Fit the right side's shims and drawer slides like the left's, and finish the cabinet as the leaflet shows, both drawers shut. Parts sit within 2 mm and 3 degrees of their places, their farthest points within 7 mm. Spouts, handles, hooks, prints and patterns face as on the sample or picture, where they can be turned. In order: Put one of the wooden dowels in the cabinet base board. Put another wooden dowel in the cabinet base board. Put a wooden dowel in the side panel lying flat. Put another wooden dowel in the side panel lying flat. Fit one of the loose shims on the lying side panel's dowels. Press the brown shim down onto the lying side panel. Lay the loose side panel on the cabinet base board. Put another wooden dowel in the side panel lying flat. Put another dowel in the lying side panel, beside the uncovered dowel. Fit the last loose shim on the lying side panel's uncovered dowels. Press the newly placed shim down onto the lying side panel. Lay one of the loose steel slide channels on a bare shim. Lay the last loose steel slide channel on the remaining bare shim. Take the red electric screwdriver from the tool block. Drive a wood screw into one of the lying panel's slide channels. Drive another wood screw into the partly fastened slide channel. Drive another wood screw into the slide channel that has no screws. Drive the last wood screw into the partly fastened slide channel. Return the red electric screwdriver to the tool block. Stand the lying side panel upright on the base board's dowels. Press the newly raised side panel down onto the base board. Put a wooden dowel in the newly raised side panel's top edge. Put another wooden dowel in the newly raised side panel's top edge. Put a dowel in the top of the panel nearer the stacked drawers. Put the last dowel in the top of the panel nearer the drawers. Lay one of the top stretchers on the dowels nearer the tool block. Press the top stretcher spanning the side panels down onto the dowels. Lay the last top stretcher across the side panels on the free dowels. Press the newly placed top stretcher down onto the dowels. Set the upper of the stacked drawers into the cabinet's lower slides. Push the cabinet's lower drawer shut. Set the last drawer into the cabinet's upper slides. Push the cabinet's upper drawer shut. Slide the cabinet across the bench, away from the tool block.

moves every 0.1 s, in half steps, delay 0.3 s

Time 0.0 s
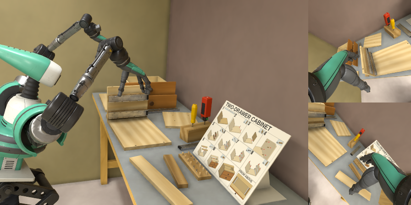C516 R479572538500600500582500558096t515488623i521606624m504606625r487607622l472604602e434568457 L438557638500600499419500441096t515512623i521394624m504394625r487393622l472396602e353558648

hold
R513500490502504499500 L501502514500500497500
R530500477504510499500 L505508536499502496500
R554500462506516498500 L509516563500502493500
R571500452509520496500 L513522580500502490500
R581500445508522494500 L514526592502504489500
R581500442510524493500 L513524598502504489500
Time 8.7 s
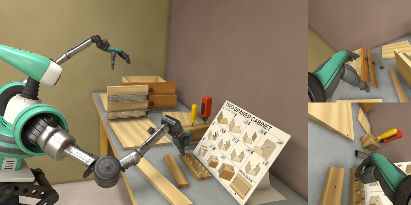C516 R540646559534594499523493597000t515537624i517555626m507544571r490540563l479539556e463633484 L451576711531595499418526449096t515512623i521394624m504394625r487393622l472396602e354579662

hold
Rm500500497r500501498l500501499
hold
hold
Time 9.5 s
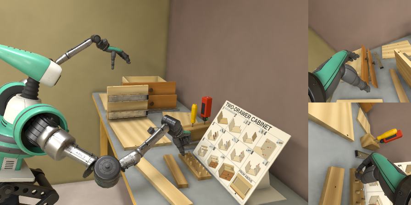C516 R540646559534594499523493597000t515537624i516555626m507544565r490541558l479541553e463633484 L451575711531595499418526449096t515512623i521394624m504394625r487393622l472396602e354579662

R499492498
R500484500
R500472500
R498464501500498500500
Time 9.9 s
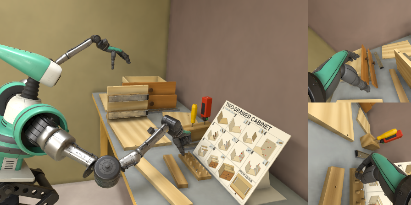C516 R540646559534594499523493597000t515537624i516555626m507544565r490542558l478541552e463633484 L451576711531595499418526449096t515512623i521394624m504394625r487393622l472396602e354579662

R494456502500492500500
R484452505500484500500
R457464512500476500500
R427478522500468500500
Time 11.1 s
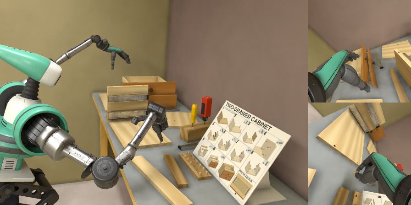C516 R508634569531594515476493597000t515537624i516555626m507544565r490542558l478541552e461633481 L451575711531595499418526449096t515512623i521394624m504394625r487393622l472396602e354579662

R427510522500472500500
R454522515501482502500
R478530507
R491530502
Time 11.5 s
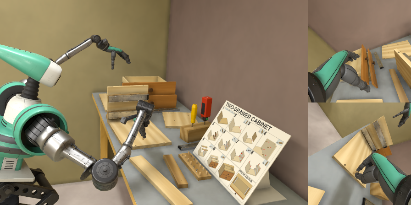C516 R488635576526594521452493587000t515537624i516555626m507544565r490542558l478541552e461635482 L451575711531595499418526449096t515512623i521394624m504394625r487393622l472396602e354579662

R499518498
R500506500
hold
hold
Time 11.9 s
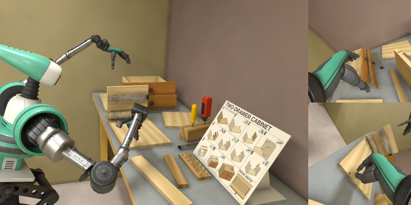C516 R484641577524594523447493585000t515537624i516555626m507544565r490542558l478541552e459638481 L451575711531595499418526449096t515512623i521394624m504394625r487393622l472396602e354579662

R502506499499500498500
R500514497497500500500
R500514497497500500500
R500508500
R500504500
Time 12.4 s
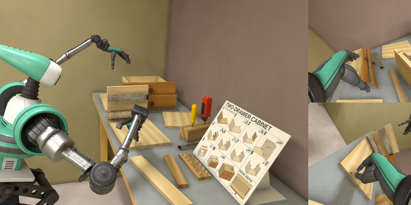C516 R484642577525594523447493585000t515537624i516555626m507544565r490542558l478541552e459638481 L451575711531595499418526449096t515512623i521394624m504394625r487393622l472396602e354579662

hold
hold
hold
hold
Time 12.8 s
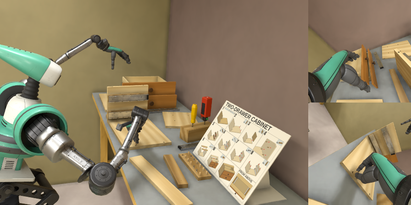C516 R484643577525594522447494585000t515537624i516555626m507544565r490542558l478541552e459638480 L451575711531595499418526449096t515512623i521394624m504394625r487393622l472396602e354579662

R499500498
R499502498
R497504500
R500504500
R500502500
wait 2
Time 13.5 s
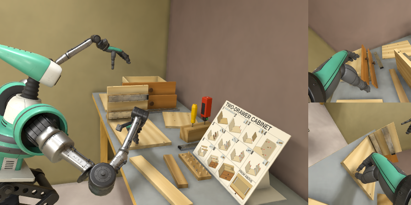C516 R484644577525594522447494585000t515537624i516555626m507544565r490542558l478541552e459638480 L451575711531595499418526449096t515512623i521394624m504394625r487393622l472396602e354579662

R500498500
R500494500
R500490500
R500488500
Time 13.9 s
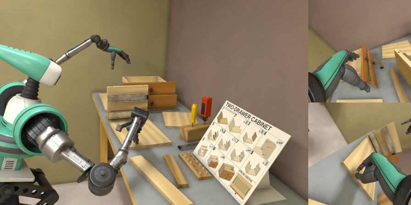C516 R484644577525594522447494585000t514537624i516555626m507544565r490542558l478541552e459638480 L451576711531595499418526449096t515512623i521394624m504394625r487393622l472396602e354579662

hold
hold
hold
hold
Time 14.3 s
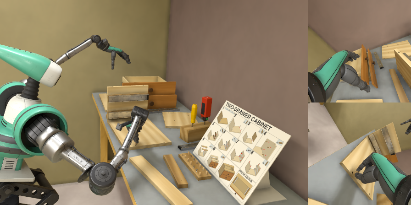C516 R484642577525594522447494585000t515537624i516555626m507544565r490542558l478541552e459638481 L451575711531595499418526449096t515512623i521394624m504394625r487393622l472396602e354579662

R498502501503500500500t502507498i501491497
R498504501
R500506500
hold
hold
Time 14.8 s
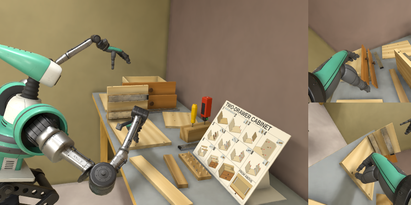C516 R484643577524594523447493585000t515537624i516555626m507544565r490542558l478541552e459638480 L451575711531595499418526449096t515512623i521394624m504394625r487393622l472396602e354579662

hold
R499500498
R499502498500500503500
R500504500
R500504500
hold
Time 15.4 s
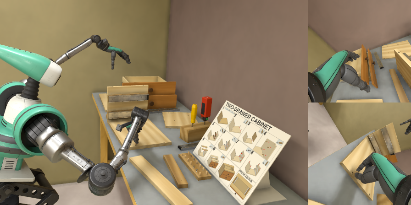C516 R484643577524594523447493585000t515537624i516555626m507544565r490542558l478541552e458639480 L451575711531595499418526449096t515512623i521394624m504394625r487393622l472396602e354579662

hold
hold
R498500501
R498502501
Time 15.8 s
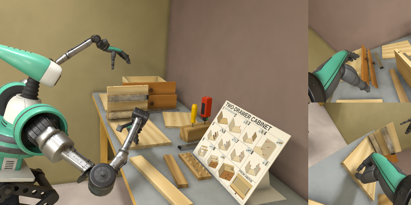C516 R484644577523595523447492585000t515537624i516555626m507544565r490542558l478541552e458639480 L451575711531595499418526449096t515512623i521394624m504394625r487393622l472396602e354579662

hold
hold
hold
R499504498e500494493
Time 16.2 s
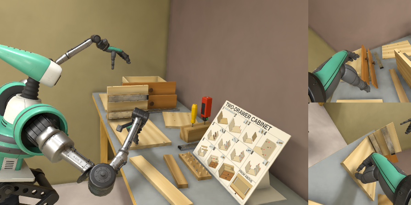C516 R484644577523595523447492585000t515536625i516554626m507544565r490542558l478541552e458639480 L451575711531595499418526449096t515512623i521394624m504394625r487393622l472396602e354579662

R499506498
R499508498
R499508498
R500508500
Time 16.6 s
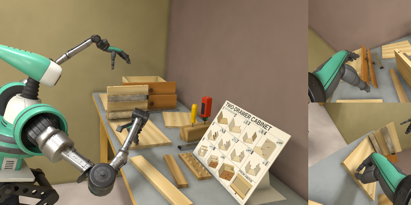C516 R484645577523594523448492585000t515536625i516554626m507544565r490542558l478541552e458638479 L451575711531595499418526449096t515512623i521394624m504394625r487393622l472396602e354579662

hold
hold
hold
R497500500t502506499i501494498
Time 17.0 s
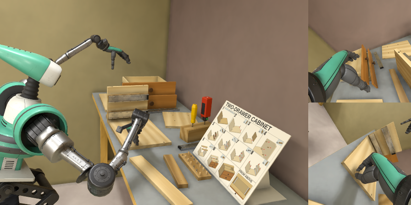C516 R484646577523594523448492585000t514536624i516554626m507544565r490542558l478541552e458638479 L451575711531595499418526449096t515512623i521394624m504394625r487393622l472396602e354579662

R499496498t502505499i501495498m500500501r500500501l500499501
R500492500i501496499m500500502l501499502
R500486500t502505499m500500503r500500502
R497480500t501504499i500496499r500499502l501500502
R497478500i500497499m500500502r500499502
R500486500t499504499i500498499m500500502r500500502l500499502
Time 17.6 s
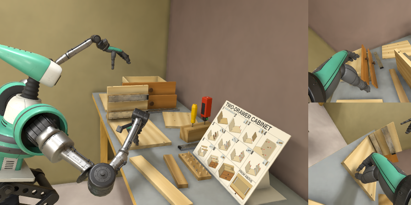C516 R484645577523595523447492585000t515536625i516555626m507544566r490542559l479540553e459638480 L451576711531595499418526449096t515512623i521394624m504394625r487393622l472396602e354579662

hold
Rm500500502r500500501
Rt500501500l500500501
R500494500r500500501
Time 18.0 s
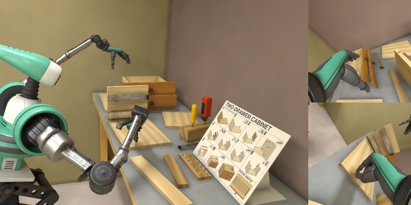C516 R484641577523595523448492585000t515539624i517552625m507544569r490541561l479540556e459637480 L451575711531595499418526449096t515512623i521394624m504394625r487393622l472396602e354579662

R500472500500506500500t500499500i500501500m500500501r500500502l500500501
R500450500500512500500t500495500i499507500m499500503l500500502
R513446498500522500500t500492500i499510500m499500503r500499503
R530456493500530500500m500500503r499500502l500500502
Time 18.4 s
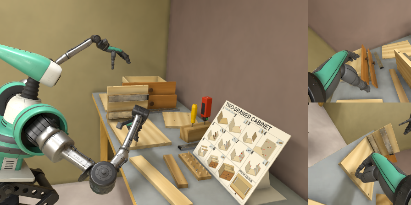C516 R484639577523595523449492585000t515539624i517552625m507544571r491541563l478540557e460637481 L451575711531595499418526449096t515512623i521394624m504394625r487393622l472396602e354579662

R549472489499536498500r499500502
R562484486500538497500r500500501
R572494483502538499500
R577496483500538500500
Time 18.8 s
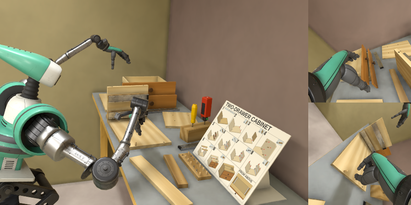C516 R490630576528595517466493594006t515531624i516562625m506544575r490541566l478539559e462633482 L451575711531595499418526449096t515512623i521394624m504394625r487393622l472396602e354579662

R577498483499538498500
R577500483499538498500
R577500483500538497500
R577500483502538499500
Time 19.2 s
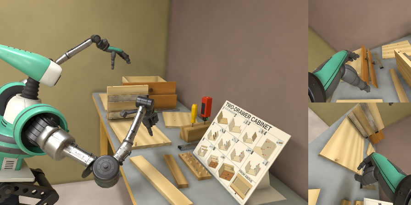C516 R507629571532594508497493600007t515531624i516562625m506544575r490540566l478539559e463631482 L451575711531595499418526449096t515512623i521394624m504394625r487393622l472396602e354579662

R577500483500538500500
R577500483499538498500
R578500484499538498500
R576500485499536498500
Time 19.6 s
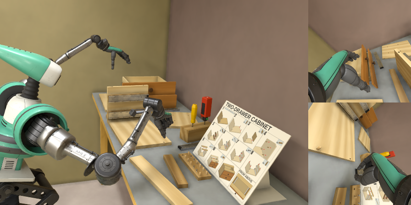C516 R521629568533595500520492598007t515531624i516562625m506544575r490540566l478539559e464629484 L451575711531595499418526449096t515512623i521394624m504394625r487393622l472396602e354579662

R575504484499536498500
R569508486499538498500
R559518489499538498500
R544530492499536498500
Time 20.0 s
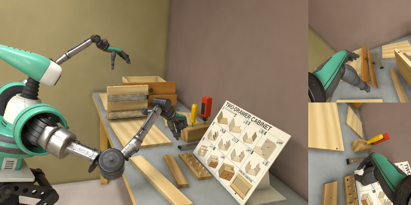C516 R539630563531594490549493587007t515531624i516562625m506544575r490540566l478539559e467627490 L451575711531595499418526449096t515512623i521394624m504394625r487393622l472396602e354579662

R524548495500526497500
R507554500500518497500
R500538500
hold
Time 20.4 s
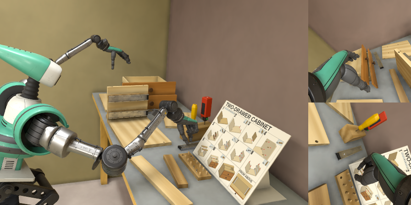C516 R547637562529594483567493574007t515531624i516562625m506544575r490540566l478539559e467628495 L451576711531595499418526449096t515512623i521394624m504394625r487393622l472396602e354579662

R499500498500500500500
hold
hold
R500498500
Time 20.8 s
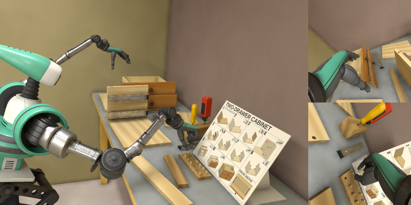C516 R547641561529594482568493572007t515531624i516562625m506544575r490540566l478539559e467630494 L451575711531595499418526449096t515512623i521394624m504394625r487393622l472396602e354579662

hold
R500496500
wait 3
R499510498
R499520498
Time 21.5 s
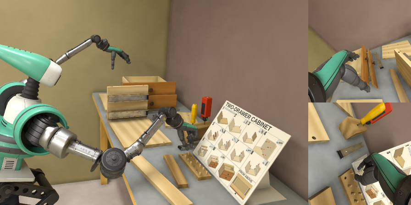C516 R547640561529594482568493573007t515531624i516562625m506544575r490540566l478539559e467630494 L451575711531595499418526449096t515512623i521394624m504394625r487393622l472396602e354579662

R499524498
R499522498
R499516498
R500512500
R500506500
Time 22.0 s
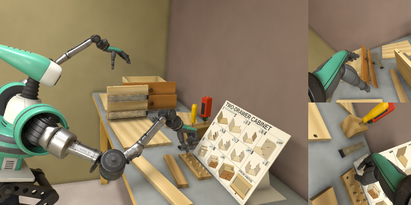C516 R547644561529594482568493573007t515531624i516562625m506544575r490540566l478539559e466632493 L451575711531595499418526449096t515512623i521394624m504394625r487393622l472396602e354579662

hold
hold
Rt500503500i500498500
Rt500505500i500496500
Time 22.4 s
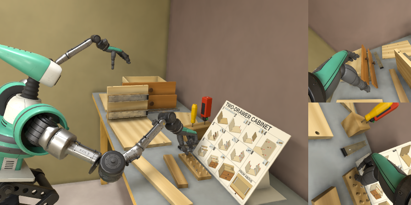C516 R547646561529594482568493573007t515531624i516562625m506544575r490540566l478539559e465632492 L451575711531595499418526449096t515512623i521394624m504394625r487393622l472396602e354579662

Rt500505500
Rt500505500i501496500
Rt500504500i501496500
Rt500504500i501496500
Rt500503499i500497499m500500499
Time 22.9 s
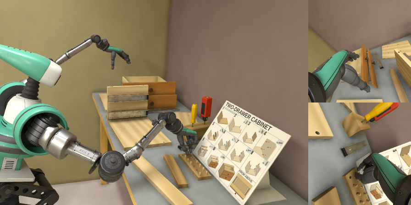C516 R547646561529594482568493573000t515536624i516558625m506544575r490540566l478539559e465632492 L451575711531595499418526449096t515512623i521394624m504394625r487393622l472396602e354579662

Rt501507497i501494497m500500497r500500497l501500498
hold
Rt501508498i501493498m500500497r500500497l501500497
Rm500500497r500500497
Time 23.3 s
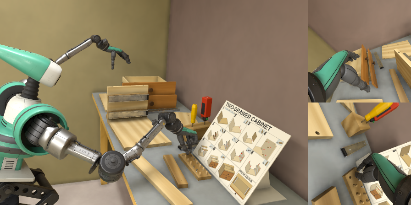C516 R547646561529594482568493573000t515538624i516557625m506544573r490540565l478539559e465632492 L451575711531595499418526449096t515512623i521394624m504394625r487393622l472396602e354579662

Rm500500497r500500497l500500498
Rm500500497r500500497l500500498
hold
Rm500500497r500501498l500501498
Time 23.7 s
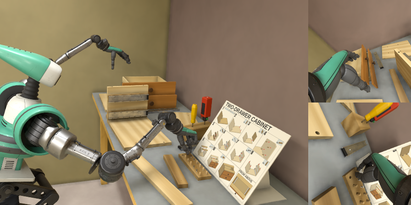C516 R547646561529594482568493573000t515538624i516557625m507544569r490540561l479540556e465632492 L451575711531595499418526449096t515512623i521394624m504394625r487393622l472396602e354579662

hold
hold
Rm500500498r499501498l500501499
hold
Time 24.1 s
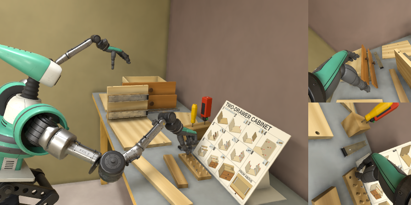C516 R547646561529594482568493573000t515538625i516557625m507544566r490541559l479540553e465632492 L451575711531595499418526449096t515512623i521394624m504394625r487393622l472396602e354579662

R499502498
hold
hold
hold
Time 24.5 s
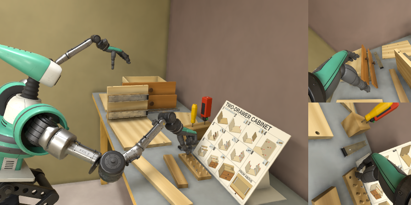C516 R547646561529594482568493573000t515538625i516557625m507544564r490542557l478541552e465632492 L451575711531595499418526449096t515512623i521394624m504394625r487393622l472396602e354579662

hold
hold
hold
R500494500
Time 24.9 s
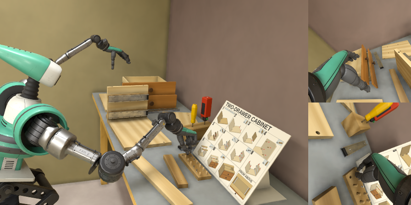C516 R547646561529594482568493573000t515538625i516557625m507544564r490542557l478541552e465633492 L451575711531595499418526449096t515512623i521394624m504394625r487393622l472396602e354579662

R500484500
R500474500
R497468502
R487468512500498500500
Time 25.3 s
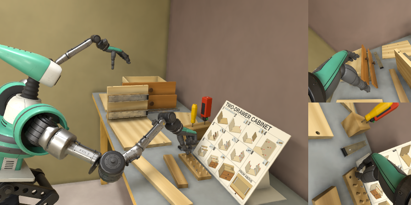C516 R547645561529594482568493573000t515538625i516557625m507544564r490542557l478541552e466632493 L451576711531595499418526449096t515512623i521394624m504394625r487393622l472396602e354579662

R475472526500494500500
R453478547500488500500
R436482565500482500500e502500516
R425484576500480500500e503500520
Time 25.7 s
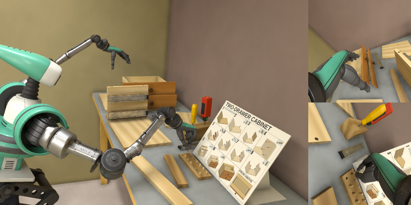C516 R545639564529594483567493574000t515538625i516557625m507544564r490542557l478541552e467630494 L451575711531595499418526449096t515512623i521394624m504394625r487393622l472396602e354579662

R423484577500480500500
R425486576500480500500
R430490570500482500500
R448502551501486502500
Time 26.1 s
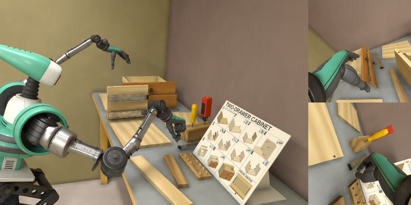C516 R530636578531594487557493582000t515538625i516557625m507544564r490542557l478541552e467631499 L451575711531595499418526449096t515512623i521394624m504394625r487393622l472396602e354579662

R468516531501490502500
R487526512
R495528504
R499518498
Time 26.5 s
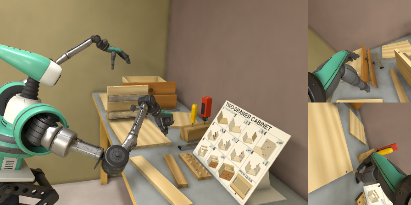C516 R520637590532594490548493587000t515538625i516557625m507544564r490542557l478541552e467633504 L451576711531595499418526449096t515512623i521394624m504394625r487393622l472396602e354579662

hold
hold
hold
R502508496502500499500
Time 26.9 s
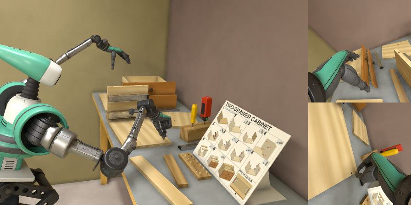C516 R519640590532594490547493588000t515538625i516557625m507544564r490542557l478541552e466634503 L451575711531595499418526449096t515512623i521394624m504394625r487393622l472396602e354579662

R504514495504500499500
R502514496
R500506500
hold
hold
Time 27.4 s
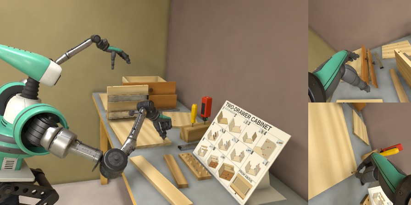C516 R520642590533594492547491588000t515538625i516557625m507544564r490542557l478541552e466636501 L451576711531595499418526449096t515512623i521394624m504394625r487393622l472396602e354579662

hold
hold
R499502498
R499504498502500499500
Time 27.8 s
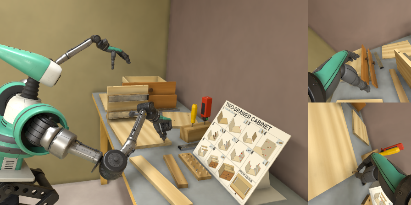C516 R519643590533594492547491588000t515538625i516557625m507544564r490542557l478541552e466636501 L451575711531595499418526449096t515512623i521394624m504394625r487393622l472396602e354579662

R499506498
hold
hold
R500500500
hold
